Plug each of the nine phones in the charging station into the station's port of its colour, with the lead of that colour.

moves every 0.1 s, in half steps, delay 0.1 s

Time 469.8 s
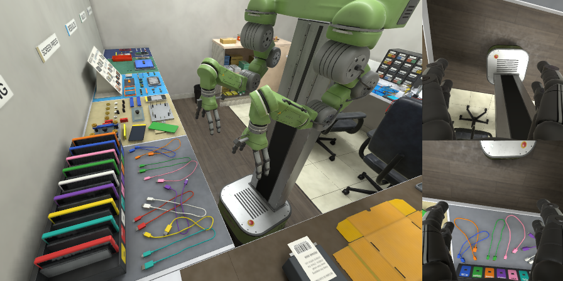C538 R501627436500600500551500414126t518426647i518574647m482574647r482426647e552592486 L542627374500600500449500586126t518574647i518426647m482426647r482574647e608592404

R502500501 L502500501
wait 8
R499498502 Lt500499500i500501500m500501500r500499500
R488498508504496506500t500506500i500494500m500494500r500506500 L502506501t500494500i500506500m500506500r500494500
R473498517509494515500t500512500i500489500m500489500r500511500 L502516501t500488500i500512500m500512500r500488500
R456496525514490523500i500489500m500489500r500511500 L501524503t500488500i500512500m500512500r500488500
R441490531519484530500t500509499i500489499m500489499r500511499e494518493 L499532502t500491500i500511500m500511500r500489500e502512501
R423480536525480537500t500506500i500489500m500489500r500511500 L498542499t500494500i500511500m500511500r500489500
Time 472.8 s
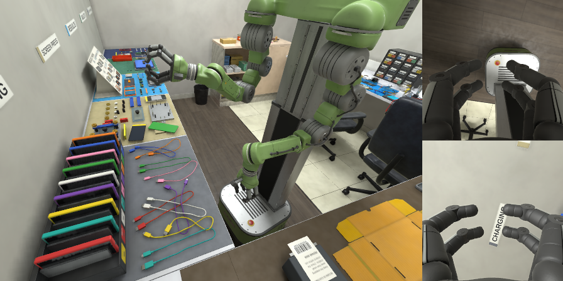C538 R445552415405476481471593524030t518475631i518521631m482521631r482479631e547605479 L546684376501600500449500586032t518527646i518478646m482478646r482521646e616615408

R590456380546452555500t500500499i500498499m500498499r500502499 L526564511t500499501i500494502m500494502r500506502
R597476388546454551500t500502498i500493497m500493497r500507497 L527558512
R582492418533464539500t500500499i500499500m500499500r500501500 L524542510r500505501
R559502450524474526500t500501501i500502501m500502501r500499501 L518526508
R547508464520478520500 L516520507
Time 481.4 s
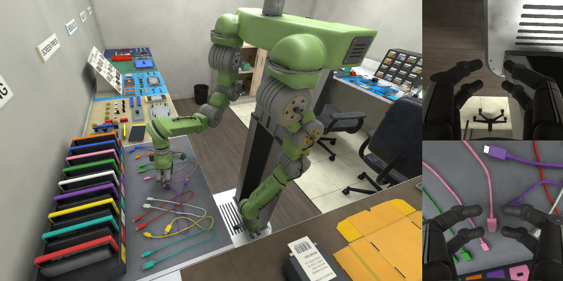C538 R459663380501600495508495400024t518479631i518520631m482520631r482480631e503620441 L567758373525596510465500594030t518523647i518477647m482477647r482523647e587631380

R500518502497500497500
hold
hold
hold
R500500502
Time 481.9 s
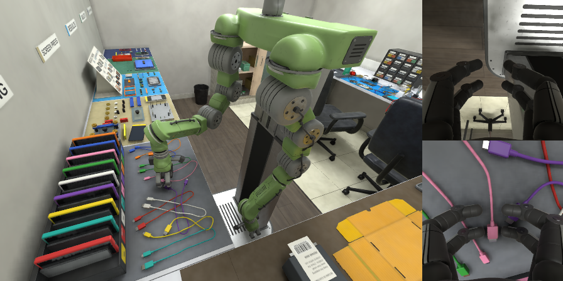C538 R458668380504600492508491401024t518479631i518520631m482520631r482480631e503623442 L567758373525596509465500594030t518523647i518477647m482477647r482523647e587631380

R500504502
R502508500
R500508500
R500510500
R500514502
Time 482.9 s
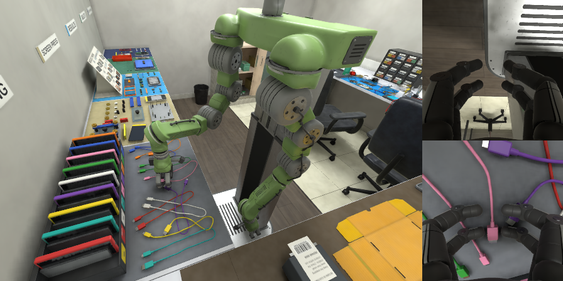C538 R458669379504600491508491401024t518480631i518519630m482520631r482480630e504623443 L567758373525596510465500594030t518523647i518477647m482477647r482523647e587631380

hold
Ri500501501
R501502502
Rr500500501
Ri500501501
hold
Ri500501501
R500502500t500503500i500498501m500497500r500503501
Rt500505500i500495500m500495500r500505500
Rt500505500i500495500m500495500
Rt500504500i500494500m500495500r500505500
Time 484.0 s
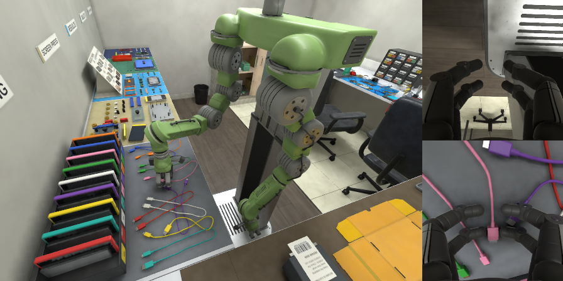C538 R458669380504600492508491401019t518483631i518517631m482517631r482483631e504623443 L567758373525596509465500594030t518523647i518477647m482477647r482523647e587631380

Rt500503500i500495500m500495500r500505500
Rt500503500i500495500m500499500r500505500
Rt500503500i500494500r500500499
Rt500504499i500494499m500500499r500500499
Rt500504499i500494499m500500499
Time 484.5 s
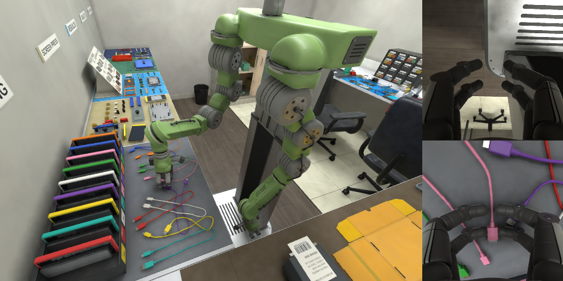C538 R458669380504600492508491401006t518488631i518510631m482515631r482485631e504623443 L567758373525596509465500594030t518523647i518477647m482477647r482523647e587631380

Rt500504499i500495499
Rt500503500i500495500
Rt500503500i500496500r500500501
Rt500503500i500495500
Rt500504500
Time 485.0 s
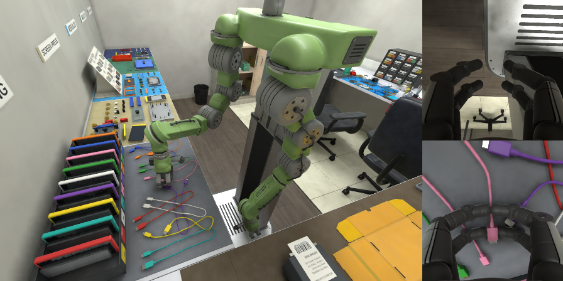C538 R458669380504600491508491401000t518492631i518505631m482515631r482484631e504623443 L567758373525596509465500594030t518523647i518477647m482477647r482523647e587631380

Rt500505499i500499499
Rt500507495i500489493m500489495r500511495
Rt500514489i500479483m500479487r500521487
R500502500500502500500t500518484i500471475m500473480r500527480
Rm500474482
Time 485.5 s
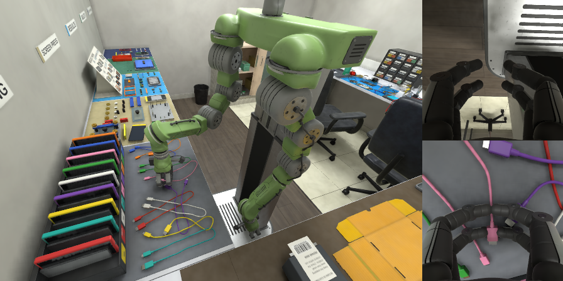C538 R458669380504600491508491401000t518493632i518505632m482513630r482485630e504623443 L567758373525596509465500594030t518523647i518477647m482477647r482523647e587631380

Rr500527481
Rt500519484
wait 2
R500492502
R500478500502500500500
R493462496502498500500t500518486i500473477m500476484r500526483
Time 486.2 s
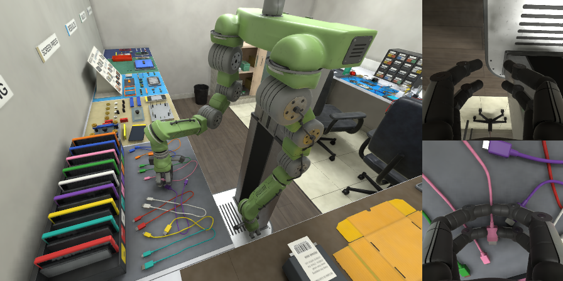C538 R458667380504600492507491401000t518493632i518505632m482513630r482485630e504623443 L567758373525596509465500594030t518523647i518477647m482477647r482523647e587631380

R484456490502492500500t500514489i500477483m500481489r500521488
R461466476504484501500t500510492i500483488m500486493r500515492
R437484462506476501500m500487493r500514492
R425500455508472502500i500482487m500486492r500515491
R423510454507472504500t500513490i500480485m500483490r500518489
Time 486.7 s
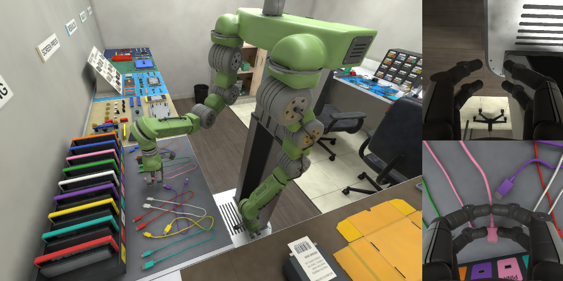C538 R448660373505600496521495402000t518492632i518505632m482513630r482485631e496616434 L567758373525596509465500594030t518523647i518477647m482477647r482523647e587631380

R434516465503480505500t500515489i500477483m500480488r500521487
R452516478499488504500t500516487i500475480m500478486r500523485
R472512489t500518485i500473477m500476483r500525482
R485506494t500520483i500471474m500474481r500527480
R496504499500500502500t500518485i500473476m500475483r500526482
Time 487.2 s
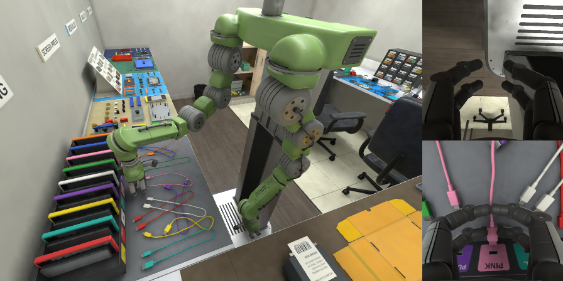C538 R434664366503600499534498406000t518492632i518505632m482513630r482485631e484613423 L567758373525596510465500594030t518523647i518477647m482477647r482523647e587631380

Rt500515488i500477482m500480488r500521487
R502498500t500511492i500483488m500486493r500515492
Rt500510492m500487493r500514492
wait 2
R501498502
hold
R501498502
hold
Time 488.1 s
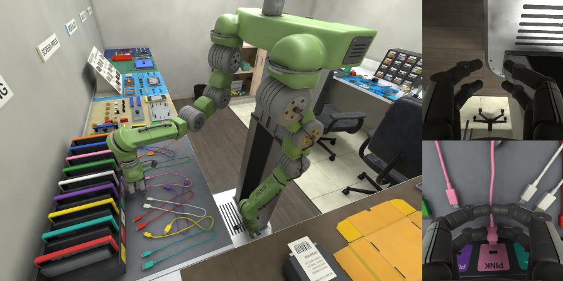C538 R434664366503600499534498406000t518492632i518505632m482513630r482485631e484613423 L567758373525596510465500594030t518523647i518477647m482477647r482523647e587631380

hold
R500498502
R496498501
R492498498
R492496498
R492496498500500502500
R492496498
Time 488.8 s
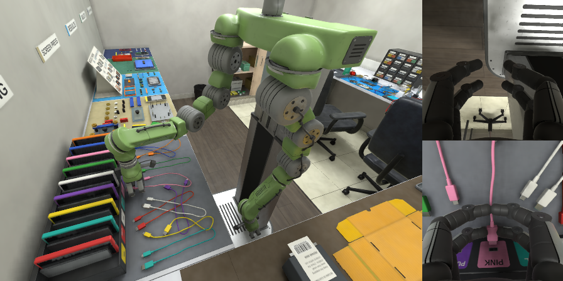C538 R432664366503600499534498406000t518492632i518505632m482513630r482485631e483612422 L567758373525596510465500594030t518523647i518477647m482477647r482523647e587631380

R492496498
R492498500
R492500500
R492498498
R492498498
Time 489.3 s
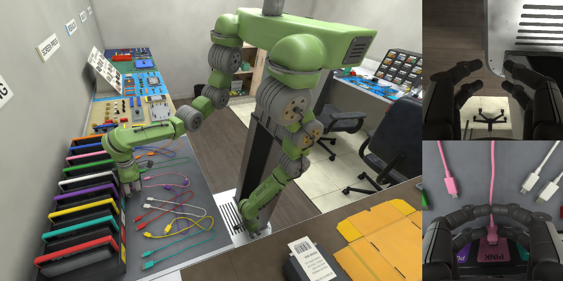C538 R430663365502600499534499406000t518492632i518505632m482513630r482485631e481612421 L567758373525596510465500594030t518523647i518477647m482477647r482523647e587631380

R490498498t500513491i500481486m500484491r500517490
R488498497t500514489i500479484m500481489r500520488
R486498497t500516488i500476481m500479487r500522486
R484498496t500518486i500474478m500477484r500524483
R483498496t500519484i500472475m500475482r500527481
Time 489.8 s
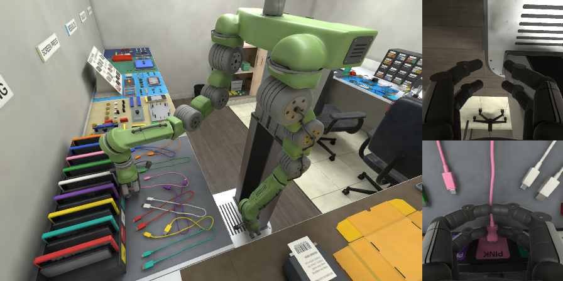C538 R429663364502600499534499406000t518492632i518505632m482513630r482485631e480611420 L568758373525596509465500594030t518523647i518477647m482477647r482523647e587631380

R483498496t500520483i500471474m500474481r500528480
hold
hold
R490500500
R494498501
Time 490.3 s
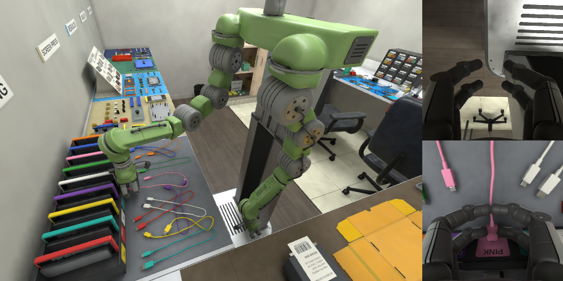C538 R428663364502600499534499406000t518492632i518504632m482513630r482485631e479610419 L568758373525596509465500594030t518523647i518477647m482477647r482523647e587631380

R496498501
R498500501
hold
hold
R500500502
hold
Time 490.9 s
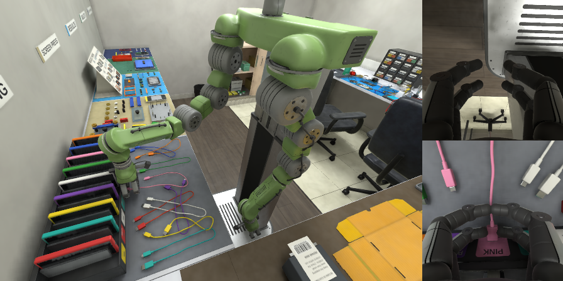C538 R428663364502600499534499406000t518492632i518504632m482513630r482485631e479610420 L567758373525596510465500594030t518523647i518477647m482477647r482523647e587631380

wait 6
Rt500519484i500472475r500527481
Rt500512489i500481483m500481488r500520487
R500500502t500499496i500500494m500495497r500507496
Rt500490499i500512498m500504501r500497500
Rt500489499i500515499m500506501r500496500
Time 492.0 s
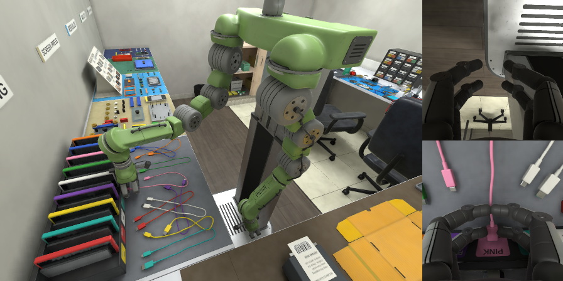C538 R428663364502600499534499406000t518491630i518505630m482513630r482485631e479610420 L567758373525596510465500594030t518523647i518477647m482477647r482523647e587631380

R498500501i500514501m500506501r500496500
Rt500497500i500507501
Ri500502500m500501500r500499500
hold
R503498503i500499500r500501500
Rm500499500
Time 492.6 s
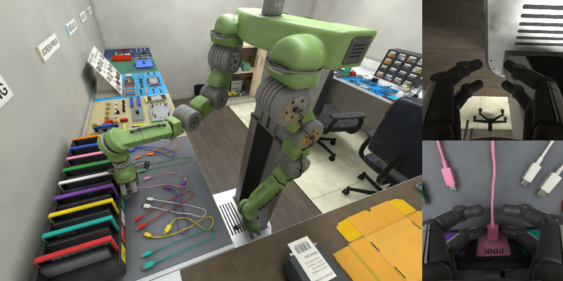C538 R428663364502600499534499406021t518482630i518519630m482519631r482481631e479610420 L567758373525596510465500594030t518523647i518477647m482477647r482523647e587631380

hold
R503498503
R503492503
R503484503
R509476513500500502500
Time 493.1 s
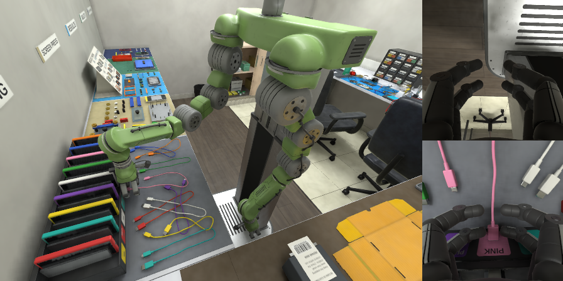C538 R428662364502600499534499406020t518482630i518518630m482518631r482482631e480610420 L567758373525596510465500594030t518523647i518477647m482477647r482523647e587631380

R519474525
R532480547499498504500
R542490564501498504500
R548498572501498504500
R547502567501498504500
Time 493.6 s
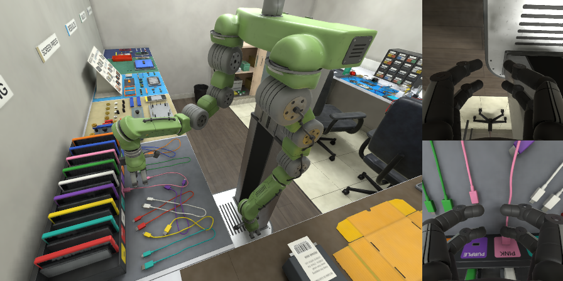C538 R435658375498600499535499406020t518482630i518518630m482518631r482482631e487613428 L567758373525596510465500594030t518523647i518477647m482477647r482523647e587631380

R537504552499498504500
R521502532
R509502514
hold
hold
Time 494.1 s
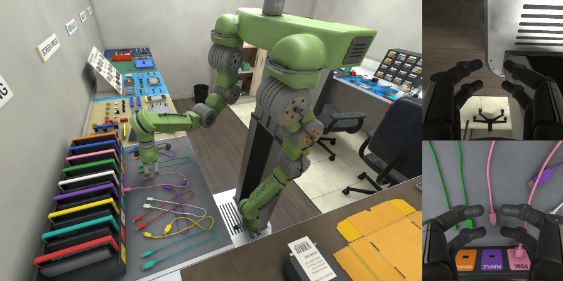C538 R442658385496600498536499407020t518482630i518518630m482518631r482482631e496618438 L567758373525596509465500594030t518523647i518477647m482477647r482523647e587631380

hold
hold
R501502502502498500500
R501514502502494500500
R500528502500492500500
R500538502498490500500
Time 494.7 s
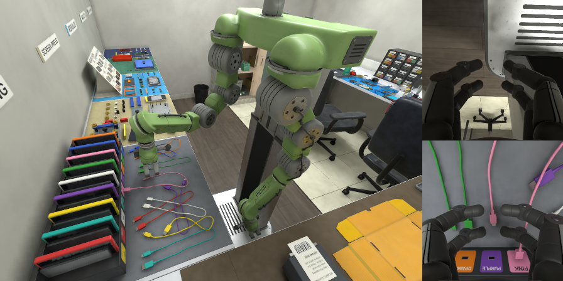C538 R442660385496600499538501407020t518482630i518518630m482518631r482482631e496618438 L567758373525596509465500594030t518523647i518477647m482477647r482523647e587631380

R499542504500490500500
R501534502
R502520500
hold
hold
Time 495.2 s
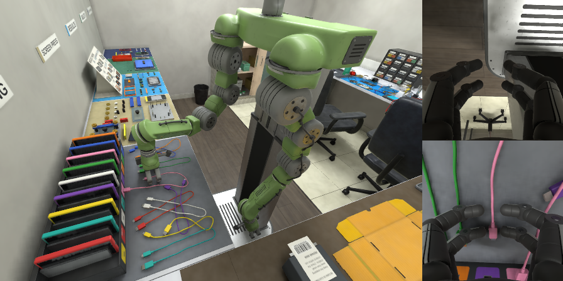C538 R442669385496600499543501410020t518482630i518518630m482518631r482482631e497623439 L567758373525596509465500594030t518523647i518477647m482477647r482523647e587631380

R500500502
hold
Rt500502500i500498500m500497500r500503500
Rt500505500i500495500m500495500r500505500
Rm500495500
Rt500504500i500495500m500495500r500505500
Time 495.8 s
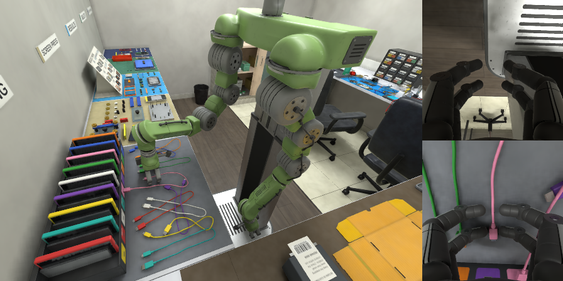C538 R442669385496600499543500410014t518485630i518515630m482515631r482485631e497623439 L567758373525596510465500594030t518523647i518477647m482477647r482523647e587631380

Rt500503500i500495500m500495499r500505500
Rt500503500i500495500m500499499r500500499
Rt500503500i500495500m500500499r500500499
Rt500504500i500495500
Rt500504500i500495500
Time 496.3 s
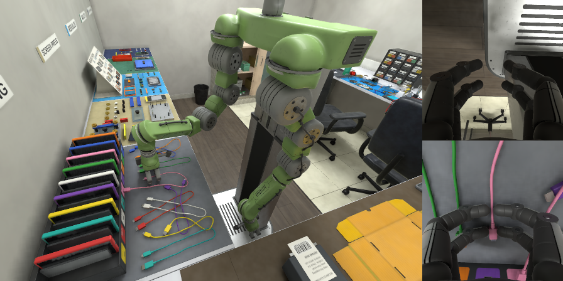C538 R442669385496600499543500410003t518490630i518508630m482514631r482486631e497623439 L567758373525596510465500594030t518523647i518477647m482477647r482523647e587631380

Rt500504500i500495500
Rt500504500i500495500
Rt500504500i500494500
Rt500500499i500498499
Rt500507494i500488492m500489494r500511494
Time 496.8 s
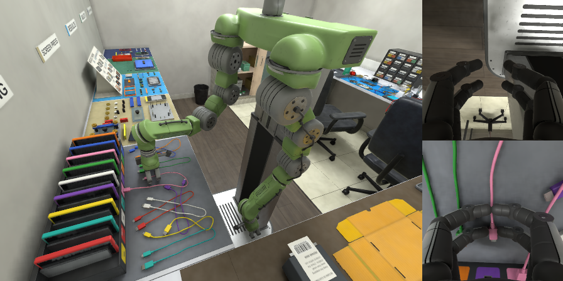C538 R442669385496600499543500410000t518492632i518506632m482514631r482486631e497623439 L567758373525596509465500594030t518523647i518477647m482477647r482523647e587631380

Rt500514489i500479483m500479487r500521487
Rt500519485i500473476m500473480r500527480
Ri500473478r500526482
Rm500474482
hold
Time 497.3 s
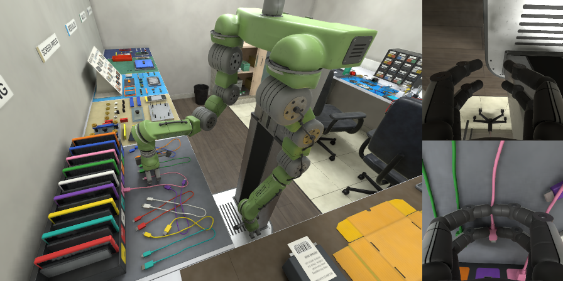C538 R442669385496600499543500410000t518493631i518505631m482512630r482488630e497623439 L567758373525596510465500594030t518523647i518477647m482477647r482523647e587631380

Rm500474481
Rr500526481
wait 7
R502490500
R502478500
R511458498496506501500
R523438497492514500500
R540422497487524501500e521482515
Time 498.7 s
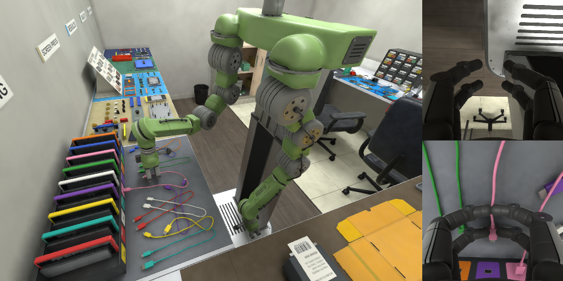C538 R443664385496600497541499409000t518493631i518505631m482512630r482488630e498621439 L567758373525596510465500594030t518523647i518477647m482477647r482523647e587631380

R554414497483532502500e533478525 Le502500500
R561412494481536504500
R564410493480536505500
R561412494482536506500
R555416501484538506500e531478526
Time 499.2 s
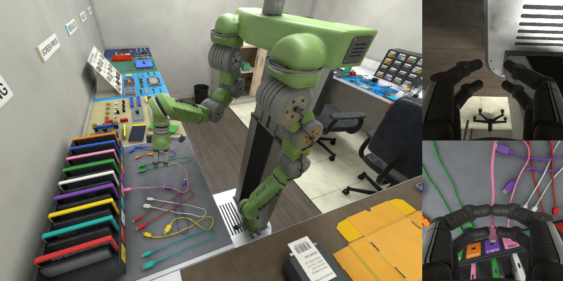C538 R456641383489598483515485402000t518493631i518505631m482512630r482488630e507615446 L567758373525596509465500594030t518523647i518477647m482477647r482523647e587631380

R538430522486538507500e528492529
R518450545487538509500
R497470571489538510500
R482486590494538509500
R475498601496538507500
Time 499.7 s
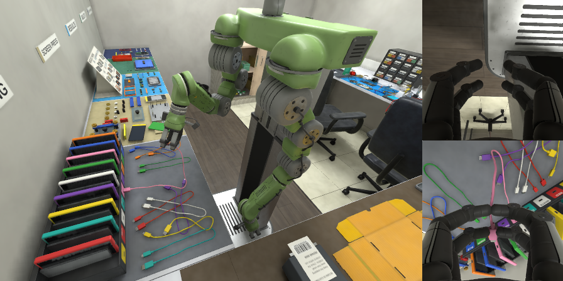C538 R464625391474594477483472406000t518493631i518505631m482512630r482488630e515612456 L567758373525596510465500594030t518523647i518477647m482477647r482523647e588631380

R478506600499540506500
R485522595502540500500e539512536
R493540589504542493500e540512528 Le499498498
R500556584503542486500e541506524
R505564581504542483500e543504517
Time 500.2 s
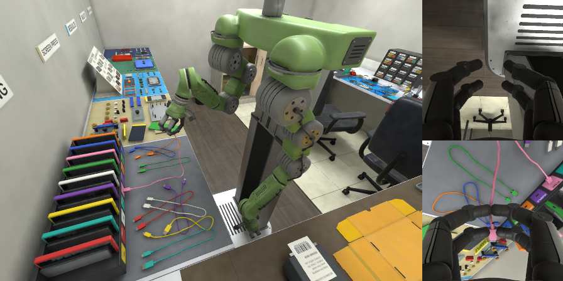C538 R459629417465593487451470418000t518493631i518505631m482512630r482488630e526616468 L567758373525596509465500594030t518523647i518477647m482477647r482523647e588631380

R507568580503542480500e540514506 Le500502500
R510566579501542480500e538514497
R518570570501542478500e534510494 Le500500500
R525574560504542476500e529512493 Le498500500
R532576545506538477500e522512495 Le496498499
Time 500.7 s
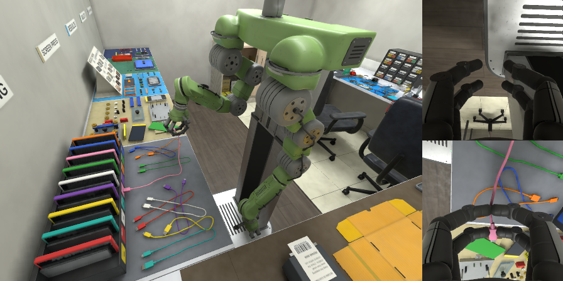C538 R462647439481598498419483444000t518493631i518505631m482512630r482488630e537619469 L567758373525596509465500594030t518523647i518477647m482477647r482523647e588631380

R536576531505534479500
R526566519504524484500
R516554512502514490500
R507536506
R502522500
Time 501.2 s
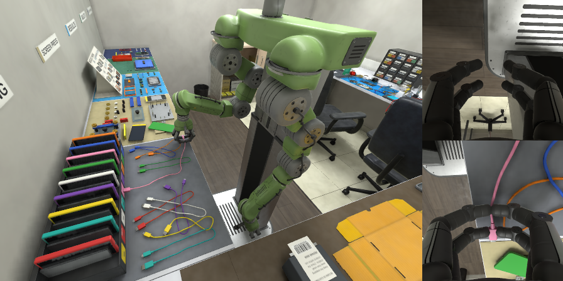C538 R470666447498600504405499468000t518493631i518505631m482512630r482488630e542621468 L567758373525596509465500594030t518523647i518477647m482477647r482523647e587631380

hold
R498502500
hold
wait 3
R499500498
hold
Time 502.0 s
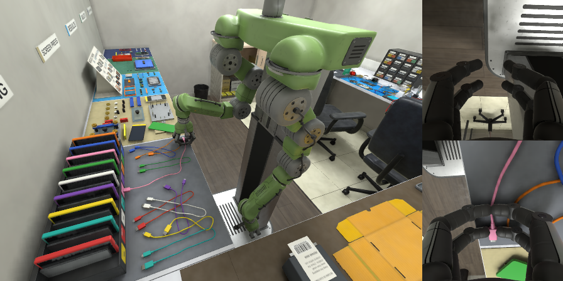C538 R470669447498600505405500468000t518493631i518505631m482512630r482488630e543622468 L567758373525596509465500594030t518523647i518477647m482477647r482523647e587631380

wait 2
Rt500516487i500477480m500476483r500524483
Rt500506494i500490491m500487492r500513492
Rt500494498i500507498m500501498r500499498
Rt500490500i500513500m500506500r500494500
Rt500489501i500514501m500507501r500493501
Rm500507501r500494501
Rt500498501i500504501m500503501r500497501
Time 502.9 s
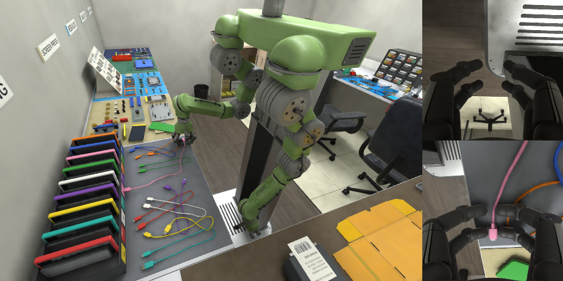C538 R470669447498600505405500468014t518484630i518514630m482516630r482484630e542622468 L567758373525596509465500594030t518523647i518477647m482477647r482523647e587631380

Rm500501500r500500501
Rt500501500m500499500r500501500
R498498500
hold
R500498500
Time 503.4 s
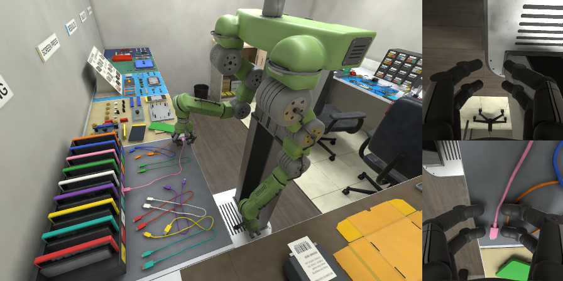C538 R470668447498600505405500468021t518482631i518519631m482519631r482482631e542622468 L567758373525596509465500594030t518523647i518477647m482477647r482523647e587631380

R500494498
R501486496
R497480485500496498500
R494474464500490498500
R490476438500482500500
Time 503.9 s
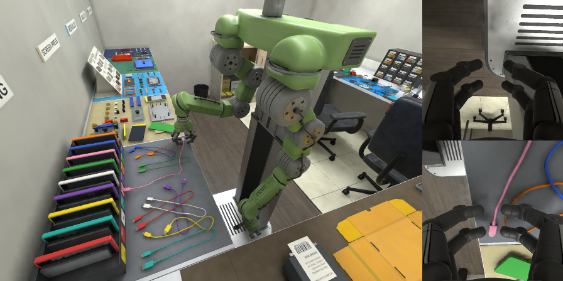C538 R470665444499600505406500466021t518482631i518519631m482518630r482482631e541621468 L567758373525596509465500594030t518523647i518477647m482477647r482523647e587631380

R484484414498472500500
R479490398498466500500
R478494390498464500500e426508467 Le498500500
R478494388498464500500
R478494388498464500500
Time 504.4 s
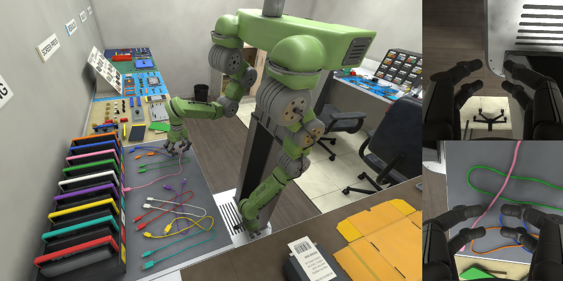C538 R466662419497600504419501441021t518482631i518519631m482518630r482482631e525620466 L567758373525596509465500594030t518523647i518477647m482477647r482523647e587631380

R478494390498464500500
R478494390498464500500
R477494391498464501500
R477494391498464501500
R475494391498464500500
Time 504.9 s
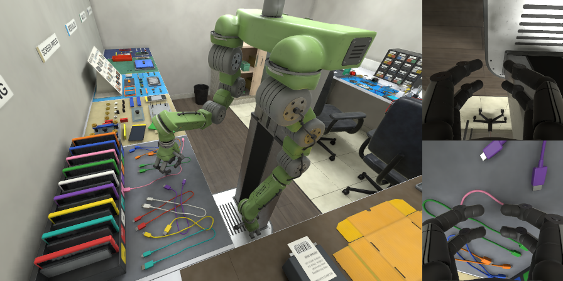C538 R460660390496600504443501418021t518482631i518519631m482518631r482482631e508619448 L567758373525596509465500594030t518523647i518477647m482477647r482523647e587631380

R475494391498464500500
R476494395496464501500
R475494399496464501500
R480494415498470501500
R486496441498480501500
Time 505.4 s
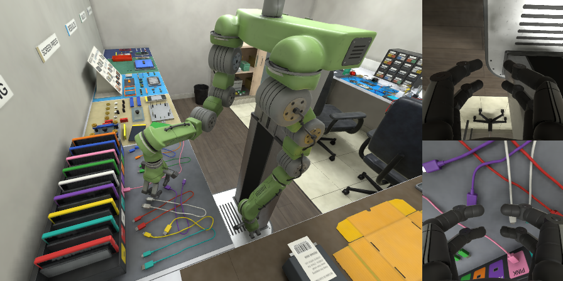C538 R454659361496600502473501404021t518482631i518519631m482518631r482482631e496615425 L567758373525596509465500594030t518523647i518477647m482477647r482523647e587631380

R491498469498488501500
R494498490
hold
R500498502498500500500
hold
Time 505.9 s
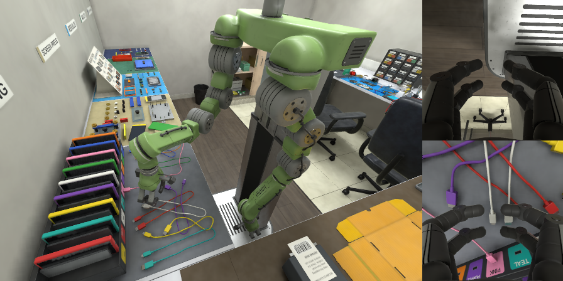C538 R452659355496600502480501402021t518482631i518519631m482518631r482482631e493613418 L567758373525596510465500594030t518523647i518477647m482477647r482523647e587631380

hold
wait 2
R499498504
hold
R501500504
hold
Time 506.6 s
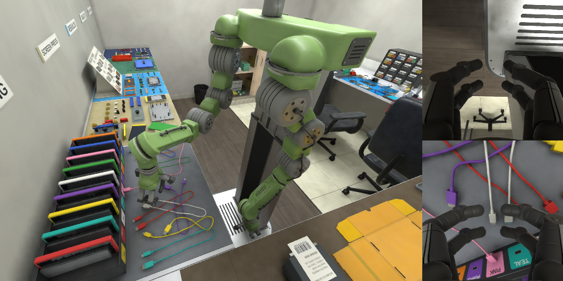C538 R452658355496600501480500402021t518482631i518519631m482518631r482482631e493613419 L567758373525596510465500594030t518523647i518477647m482477647r482523647e587631380

hold
R500512502490496500500
R501526504480492497500
R501536506476492496500
R501538504476492498500
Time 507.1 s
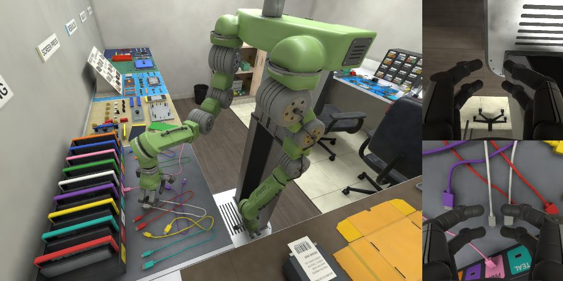C538 R452662355497600494483494402021t518482631i518519631m482518631r482482631e494616422 L567758373525596510465500594030t518523647i518477647m482477647r482523647e587631380

R501532502484496498500
R501522502
hold
R500502500
hold
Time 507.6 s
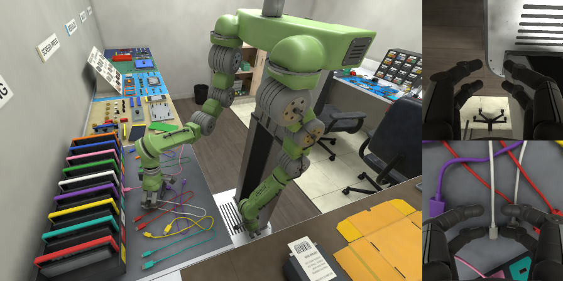C538 R452668355499598483486483403021t518482631i518519631m482518630r482482630e496622428 L567758373525596510465500594030t518523647i518477647m482477647r482523647e587631380

hold
Rt500502500i500497500m500498501r500503500
Rt500505500i500495500m500496501r500505500
Ri500495500
Rt500504500i500495500m500495501r500505501
Rt500503500i500495500m500495500r500505500
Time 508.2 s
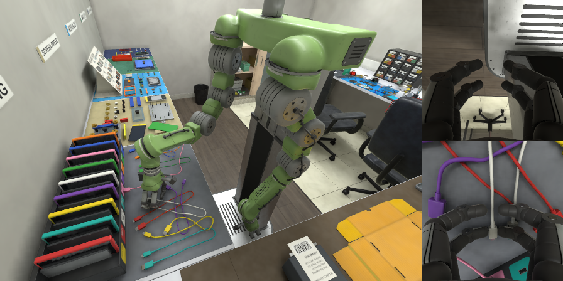C538 R452668355499598483486483403012t518486631i518514631m482514630r482486630e496622428 L567758373525596510465500594030t518523647i518477647m482477647r482523647e587631380

Rt500503500i500495500m500501500r500501500
Rt500503500i500494500m500501500r500500499
Rt500504500i500494500
Rt500504500i500495500
Rt500504500i500496500
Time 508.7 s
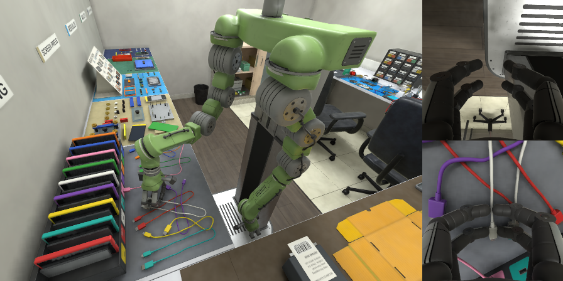C538 R452668355499599483486483403000t518491631i518507631m482514631r482487630e496622428 L567758373525596510465500594030t518523647i518477647m482477647r482523647e587631380

Rt500504499i500494499
Rt500505499
Rt500501499i500497498m500499500
Rt500508494i500487491m500489494r500511494
Rt500515488i500478482m500479487r500521487
